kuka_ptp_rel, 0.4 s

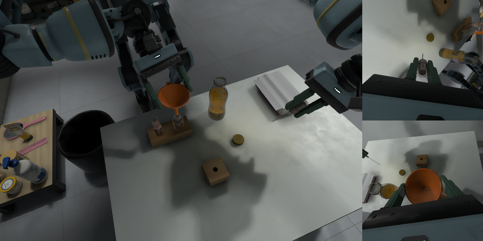R joints 110 24 -99 122 19 -85 -89, 519 -19 182, 68 17 -71, 24 -97 0, 86. L joints 106 25 -56 36 87 -95 -46, 660 270 138, -23 -45 -86, -73 -51 46, 23. Torso joints 162. Base. Camera 862 -95 565, -56 14 -82, 35 93 -8

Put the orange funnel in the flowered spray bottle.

R: PTP_REL {A1 -0.93, A2 -0.02, A3 -0.73, A4 -0.87, A5 -1.32, A6 0.84, A7 0.26}
R: GRIP(85.1)
L: GRIP(12.9)
